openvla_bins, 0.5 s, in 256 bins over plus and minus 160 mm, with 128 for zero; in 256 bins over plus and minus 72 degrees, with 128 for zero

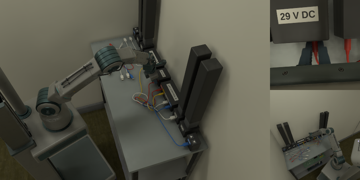R 127 -57 1490, 28 52 81, 31 75 -59, 11. Base. Camera 1168, 0 -62 -78

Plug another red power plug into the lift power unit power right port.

128 128 128 128 127 128 61 128 128 128
